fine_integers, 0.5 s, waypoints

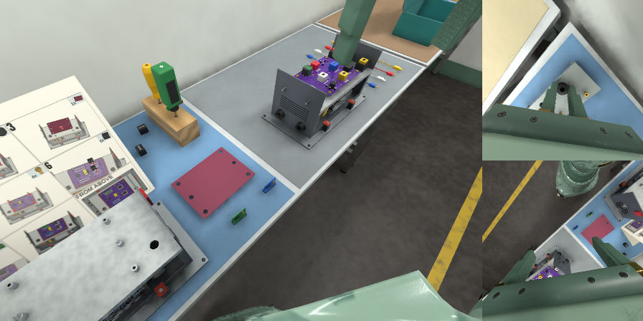R 343 -229 407, 0 0 -100, 0 100 0, 110. L 414 702 37, 1 0 -100, 87 -50 0, 21. Base. Camera 156 -18 517, 58 -14 -80, -24 -97 0
34256,-22857,40727,3,-31406,18,11000,41443,70154,3736,27167,15732,79,2091,0,0,0

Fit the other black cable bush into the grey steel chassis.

34220,-22810,40887,3,-31405,14,11000,41396,70187,6549,27170,15727,81,41,-4,3,0
